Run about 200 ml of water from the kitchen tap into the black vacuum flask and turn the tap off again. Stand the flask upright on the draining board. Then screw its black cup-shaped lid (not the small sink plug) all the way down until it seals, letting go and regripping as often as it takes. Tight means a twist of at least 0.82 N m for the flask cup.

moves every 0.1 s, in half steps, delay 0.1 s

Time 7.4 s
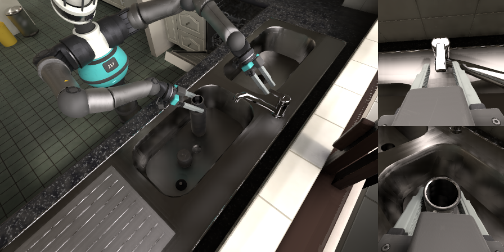C557 R503667385581559504505501400055e409604341 L573654387559563450436500423042e494595466

R506490498500502500500 L510510493e498496475
R515480497 L504502499e499498491
R534480494499504498500
R550490489499506498500 L499500498500500500493
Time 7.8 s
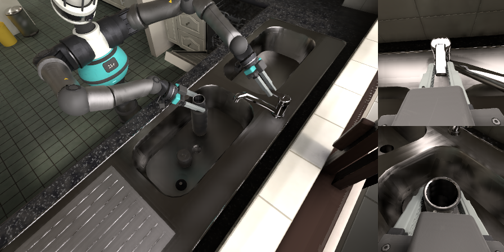C557 R506665385581559503504500400055e410603342 L575656386559563450435500424023e494595461

R559496485499508498500
R561498484500508500500
R559498485500508500500
R559496485500508500500
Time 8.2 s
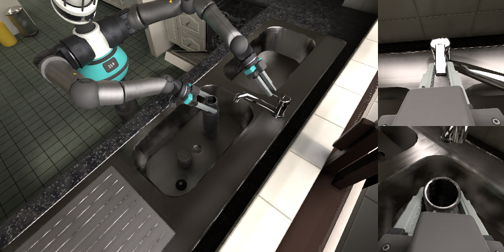C557 R519664382581559499498500400055e416603348 L575656386559563449435500424022e494595461

R559496485500508500500
R559498485499508498500
R559500485497508499500
R557498484500508500500
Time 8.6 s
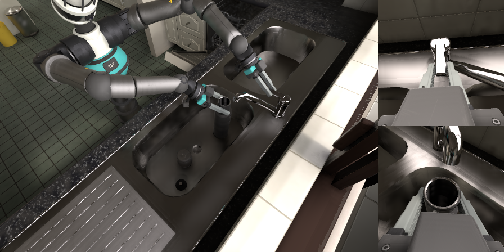C557 R533664378581559494492500400055e424605358 L575656386559563449435500424022e494595461

R547494488500506500500
R534498490
R518498495499502498500e511522517
hold
